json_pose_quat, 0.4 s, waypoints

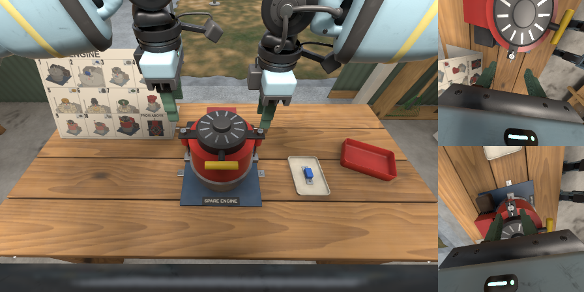R 491 -98 255, -1 -1 -100, -100 1 1, 36. L 493 92 286, 0 0 -100, -100 -1 0, 60. Base. Head 0 52. Camera 181 0 543, 62 0 -79, 0 -100 0
{"right": {"position": [0.491, -0.098, 0.255], "rotation": [0.005, 0.704, -0.710, -0.001], "gripper": 0.036}, "left": {"position": [0.493, 0.092, 0.286], "rotation": [0.000, -0.710, 0.704, -0.002], "gripper": 0.060}, "base": [0.000, 0.000, 0.000], "head": [0.002, 0.906]}

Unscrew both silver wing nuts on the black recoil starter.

{"right": {"position": [0.492, -0.099, 0.238], "gripper": 0.021}, "left": {"position": [0.493, 0.088, 0.269], "rotation": [-0.007, -0.706, 0.708, 0.000], "gripper": 0.022}}
